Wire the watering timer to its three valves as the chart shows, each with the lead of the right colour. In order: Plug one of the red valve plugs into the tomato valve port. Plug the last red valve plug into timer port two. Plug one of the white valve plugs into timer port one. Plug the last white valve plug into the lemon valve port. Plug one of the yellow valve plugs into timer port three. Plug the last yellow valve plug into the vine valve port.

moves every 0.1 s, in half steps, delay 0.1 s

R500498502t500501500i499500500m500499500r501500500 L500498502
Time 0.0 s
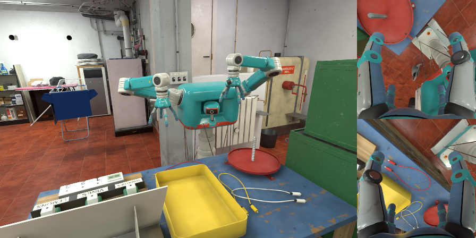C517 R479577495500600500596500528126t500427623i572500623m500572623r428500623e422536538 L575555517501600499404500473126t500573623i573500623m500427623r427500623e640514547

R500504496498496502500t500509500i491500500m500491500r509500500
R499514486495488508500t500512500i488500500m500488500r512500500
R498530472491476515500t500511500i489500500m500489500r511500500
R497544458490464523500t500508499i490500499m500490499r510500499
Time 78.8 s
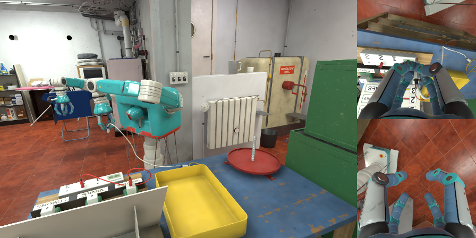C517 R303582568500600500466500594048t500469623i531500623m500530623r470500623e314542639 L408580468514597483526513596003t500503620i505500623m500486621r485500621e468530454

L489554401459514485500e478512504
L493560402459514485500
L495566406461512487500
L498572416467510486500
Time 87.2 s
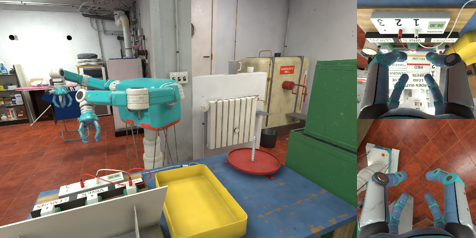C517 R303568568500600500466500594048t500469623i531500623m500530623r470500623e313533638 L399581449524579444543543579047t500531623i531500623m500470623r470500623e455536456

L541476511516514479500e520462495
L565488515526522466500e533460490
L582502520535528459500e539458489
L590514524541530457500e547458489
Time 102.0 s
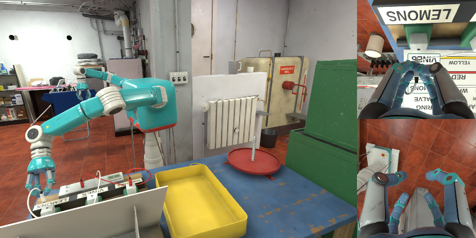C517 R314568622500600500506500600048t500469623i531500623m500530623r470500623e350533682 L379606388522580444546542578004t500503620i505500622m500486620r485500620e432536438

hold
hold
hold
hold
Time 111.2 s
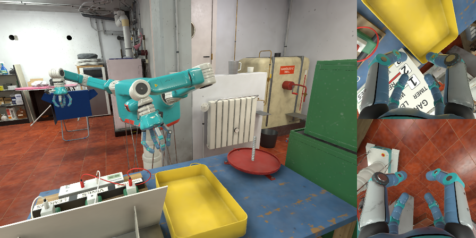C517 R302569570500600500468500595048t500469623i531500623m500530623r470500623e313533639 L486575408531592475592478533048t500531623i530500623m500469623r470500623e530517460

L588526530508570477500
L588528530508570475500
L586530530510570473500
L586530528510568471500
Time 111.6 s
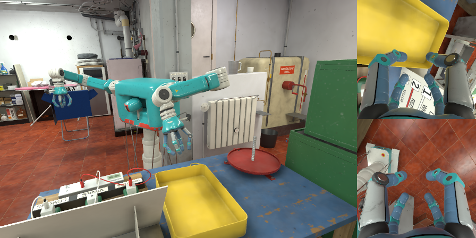C517 R302568570500600500468500595048t500469623i531500623m500530623r470500623e313533639 L507582415532587463587458475048t500531623i530500623m500469623r470500623e548522472

L588532528510566469500
L588532530510566467500e558526578
L586534530509566465500e552524582
L586536528509564463500e542516583
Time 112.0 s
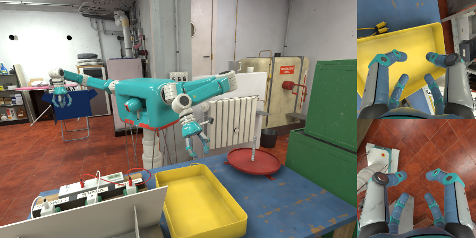C517 R302568570500600500468500595048t500469623i531500623m500530623r470500623e312533639 L524589420532583454557444439048t500531623i530500623m500469623r470500623e561527490

L586538528509562461500e534504584
L586540528509562459500
L586546528509560457500e508468560
L584550526509556457500e492448533
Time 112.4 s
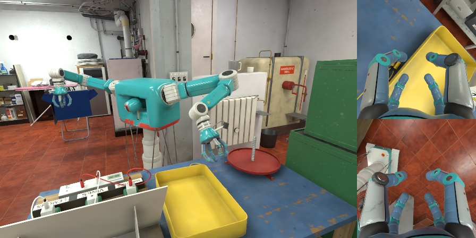C517 R302568570500600500468500595048t500469623i531500623m500530623r470500623e313533639 L546600427534575443497441420048t500531623i530500623m500469623r470500623e566525506

L574554525509550461500e484446503
L562556522508542467500e480460479
L541548513504528478500e483480465
L523536506503514488500e489496465
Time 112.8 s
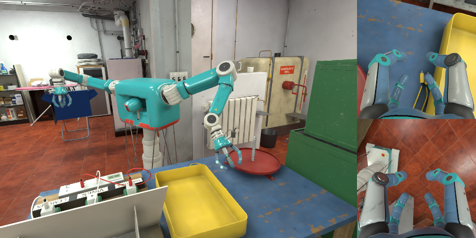C517 R302568570500600500468500595048t500469623i531500623m500530623r470500623e313533639 L557612431534571438463449422048t500531623i530500623m500469623r470500623e562516503

L508518501e494502478
L502504500e497502492
hold
hold
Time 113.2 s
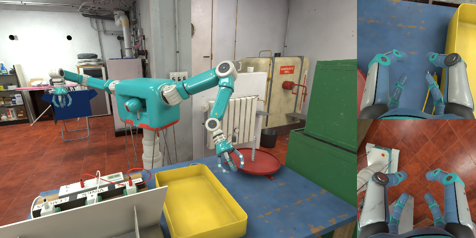C517 R302568570500600500468500595048t500469623i531500623m500530623r470500623e313533639 L558613431534571438462450422048t500531623i530500623m500469623r470500623e561517501

hold
hold
L500498500
hold
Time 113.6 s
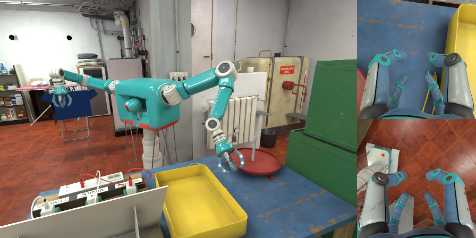C517 R302568570500600500468500595048t500469623i531500623m500530623r470500623e313533639 L558613431534571438462450422048t500531623i530500623m500469623r470500623e561517501

hold
L498512498500504500500
L492526497500510500500e494508470
L483540493500522500500e489510457
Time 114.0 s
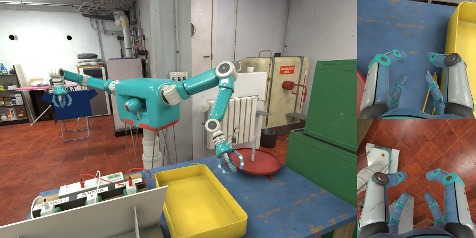C517 R302568570500600500468500595048t500469623i531500623m500530623r470500623e313533639 L557616430532571437459450423048t500531623i530500623m500469623r470500623e561518497

L475548492500534500500e484514447
L475546494500532500500e482518447
L482540497500524500500e485520455
L488532499498514500500e487520461
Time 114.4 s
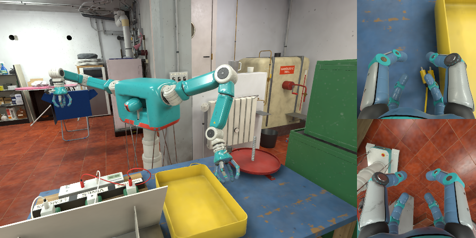C517 R302568570500600500468500595048t500469623i531500623m500530623r470500623e313533639 L551628428517571431442450435048t500531623i530500623m500469623r470500623e557521487

L496524500498508500500e488516469
L506516506
L517510511
L521504513
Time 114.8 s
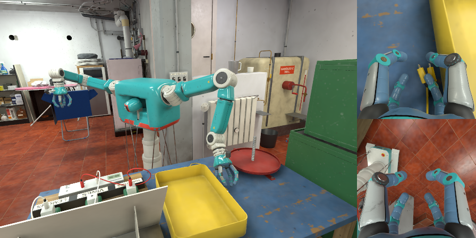C517 R302568570500600500468500595048t500469623i531500623m500530623r470500623e313533639 L553631430515570431441450437048t500531623i530500623m500469623r470500623e556523482

L519502511
L517504511r498500501
L515504509
L511502507e495500492
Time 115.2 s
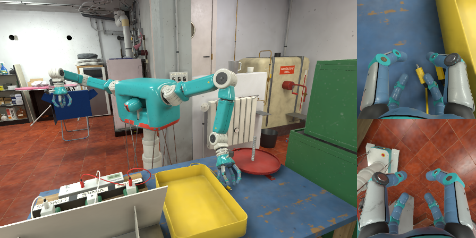C517 R302568570500600500468500595048t500469623i531500623m500530623r470500623e313533639 L556632432515570430441450437048t500531623i530500623m500469623r472500622e556523483

L506500504r495500501
L500490500
L496476498500498500500r494500502
L490460505500488500500r497500501
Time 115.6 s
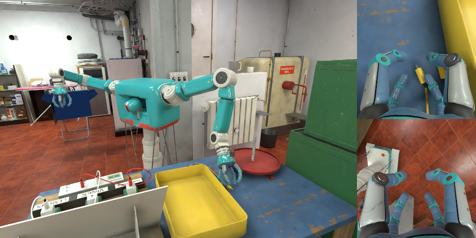C517 R302568570500600500468500595048t500469623i531500623m500530623r470500623e313533639 L556630432515571431442450436048t500531623i530500623m500469623r468500623e556521484

L487452511500480500500r501500500
L489458513500480500500
L493472511500486500500
L496486506500492500500
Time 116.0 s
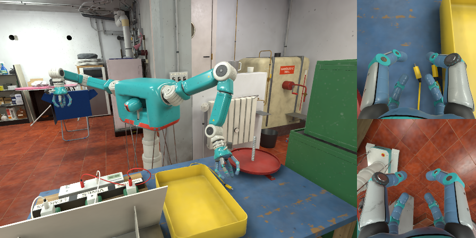C517 R302568570500600500468500595048t500469623i531500623m500530623r470500623e313533639 L554621434525570434451450429048t500531623i530500623m500469623r469500623e557516490

L500494502
hold
hold
L500498500
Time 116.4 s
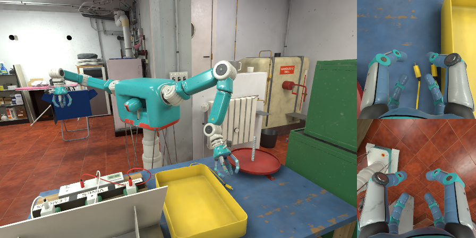C517 R302568570500600500468500595048t500469623i531500623m500530623r470500623e313533639 L554621434525570434452450428048t500531623i530500623m500469623r469500623e557515490

Lt500496500i496500500m500505500r505500500
L500508500500494500500t500495500i495500500r506500500
L500522500502488500500
L498538498502480500500t500492497i488500496m500512495r513500495
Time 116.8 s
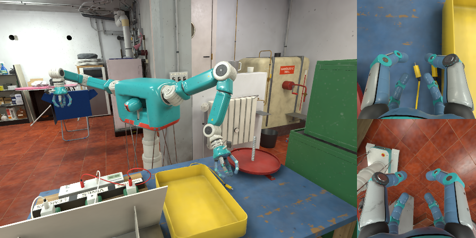C517 R302568570500600500468500595048t500469623i531500623m500530623r470500623e313533639 L554624434529571436456450425038t500526623i526500623m500474623r474500623e556517487

L496548498500474500500t500499500i499500500m500502500r502500500
L498546498500480500500m500499501r499500501
L500538500500488498500r495500502
L500530502500494498500
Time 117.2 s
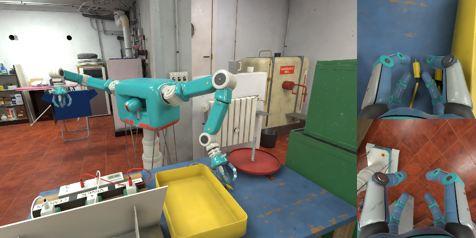C517 R302568570500600500468500595048t500469623i531500623m500530623r470500623e313533639 L553634434538571440466450420035t500525623i525500623m500476623r476500623e553527477

L500522502m500499500
L500516500500498502500
Lm500495502r495500502
Lm500493503r493500503
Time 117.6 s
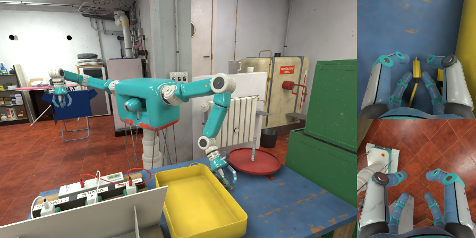C517 R302569570500600500468500595048t500469623i531500623m500530623r470500623e313533639 L553635434539570440467450420031t500525623i525500623m500481621r480500621e552529475

Lm500491503r491500503
Lt500496500i496500500m500497503r497500503
Lt500495500m500499502r499500502
Lt500495500i495500500m500500502r500500502
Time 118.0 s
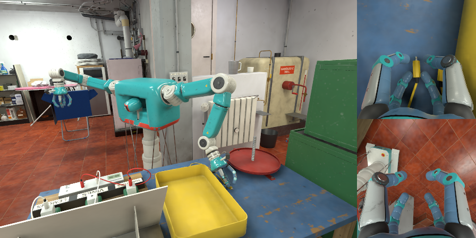C517 R302569570500600500468500595048t500469623i531500623m500530623r470500623e313533639 L553635434538570440467450420027t500522623i523500623m500482621r482500621e552529475

Lt500495500i495500500m500495502r495500502
Lt500495500i495500500
Lt500495500i495500500
Lt500495500i495500500
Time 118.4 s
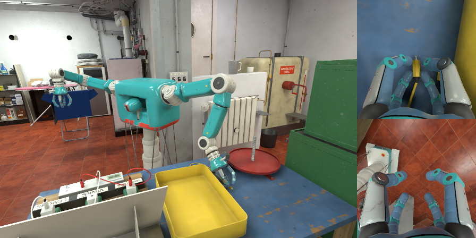C517 R302569570500600500468500595048t500469623i531500623m500530623r470500623e313533639 L553635434538570440467450420020t500516623i518500623m500483621r483500621e552529475

Lt500495500i495500500
Lt500495500i495500500
Lt500495500i495500500
Lt500495500i495500500
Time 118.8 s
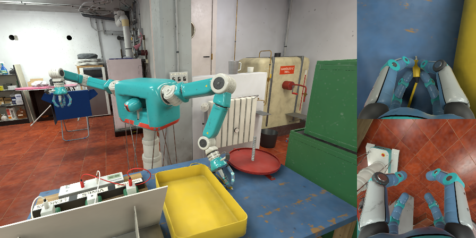C517 R302569570500600500468500595048t500469623i531500623m500530623r470500623e313533639 L553635434538570440467450420014t500510623i512500623m500483621r483500621e552529475

Lt500495500i495500500
Lt500495500i494500500
Lt500500499i494500500
Lt500493496i490500495m500503500r503500500
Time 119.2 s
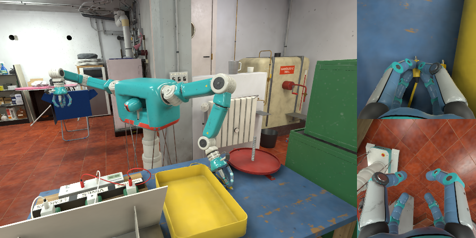C517 R302569570500600500468500595048t500469623i531500623m500530623r470500623e313533639 L553635434539570440467450420011t500508624i508500625m500483621r483500621e552529475

Lt500479485i472500478m500522488r522500488
Lt500469474i461500457m500535472r535500472
Lt500469470i459500450m500537465r538500465
Lt500470471i460500451m500536466r536500467
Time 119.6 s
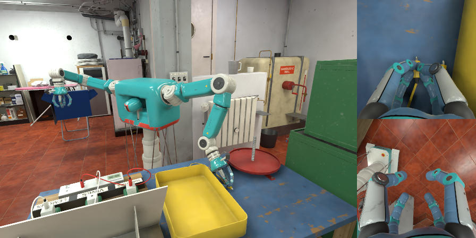C517 R302568570500600500468500595048t500469623i531500623m500530623r470500623e313533639 L554635434539570440467449420004t500503621i506500623m500485620r485500620e552529475

Li460500453
Lt500471473
L498510500504502502500
hold
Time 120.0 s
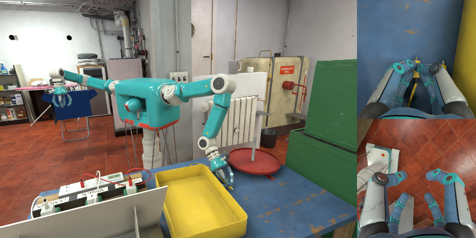C517 R302568570500600500468500595048t500469623i531500623m500530623r470500623e313533639 L553635434539569440467449420004t500503621i506500623m500485620r485500620e552529475

hold
hold
hold
hold
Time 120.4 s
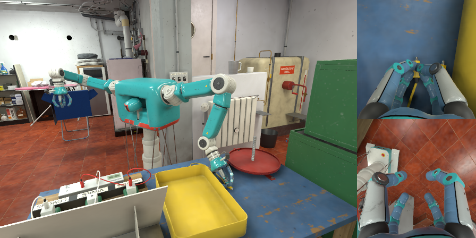C517 R302568570500600500468500595048t500469623i531500623m500530623r470500623e313533639 L553635434539569440467450420004t500503621i506500623m500485620r485500620e552529475

hold
hold
hold
hold
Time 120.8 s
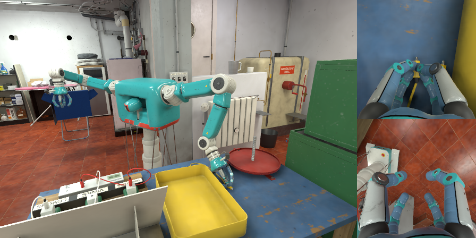C517 R302568570500600500468500595048t500469623i531500623m500530623r470500623e313533639 L553635434539569440467450420004t500503621i506500623m500485620r485500620e552529475

hold
hold
hold
hold
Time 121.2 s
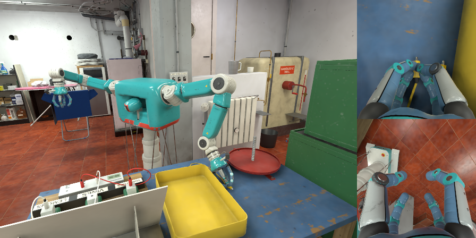C517 R302568570500600500468500595048t500469623i531500623m500530623r470500623e313533639 L553635434539569440467450420004t500503621i506500623m500485620r485500620e552529475

hold
hold
hold
hold
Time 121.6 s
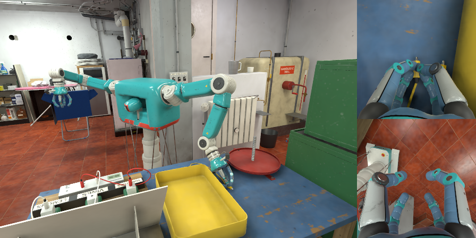C517 R302568570500600500468500595048t500469623i531500623m500530623r470500623e313533639 L553635434539569440467450420004t500503621i506500623m500485620r485500620e552529475

hold
L502494502504498504500
L506472502504492506500
L518440503507478508500
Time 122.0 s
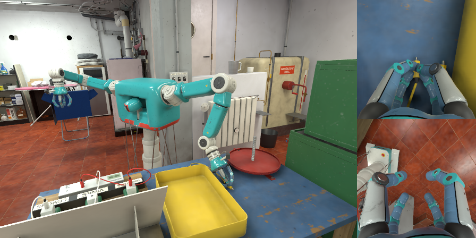C517 R302568569500600500468500595048t500469623i531500623m500530623r470500623e313533639 L555631434541572443472451418003t500502620i506500622m500485620r486500620e553526477

L527412508511462509500t500476479i464500462m500532473r531500474
L525396514513450509500t500480484i468500471m500528480r527500481e522440583
L517392519513442509500e518454577
L496396528515436509500t500478481i465500465m500531475r530500476
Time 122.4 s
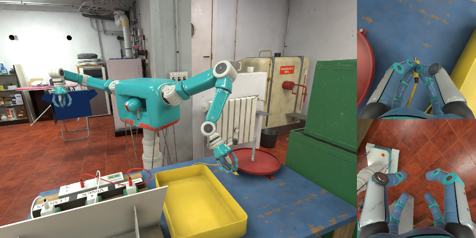C517 R302568570500600500468500595048t500469623i531500623m500530623r470500623e313533639 L559612437551578464504456410003t500501620i506500623m500485621r486500620e557514494

L473406540517432509500t500475477i462500459m500535470r533500471
L447422548519432507500t500473474i461500453m500537465r536500466
L428434553520434503500
L412448555520438499500
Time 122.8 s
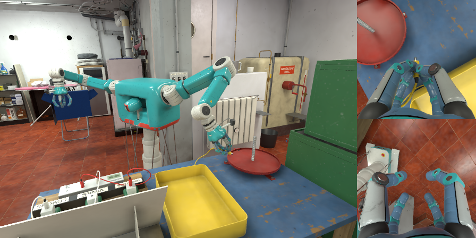C517 R302568570500600500468500595048t500469623i531500623m500530623r470500623e313533639 L549594448555583502550468420003t500501620i506500622m500485621r486500620e557512496

L404458553518440495500
L397466550514442493500
L391472546510444493500
L387480540503446492500
